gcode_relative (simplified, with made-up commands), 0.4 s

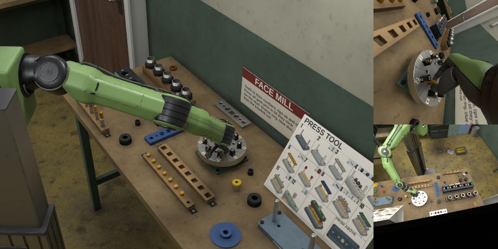R 302 -663 885, 26 -40 -88, 86 51 2, 3, tips 14 33 124, 16 58 125, 7 45 64, -10 42 57. Base. Camera -1043 -579 2063, 78 3 -62, 4 -100 -1

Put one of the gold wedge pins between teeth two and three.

G91 G1 X-0.8 Y-0.3 Z-2.5 A-0.5 B-0.1 C-1.0 S0.5
M100 (thumb) 2.1 16.7 -7.3
M100 (index) 3.5 -17.0 -8.7
M100 (middle) 0.0 0.0 -1.1
M100 (ring) 0.0 0.7 -1.7
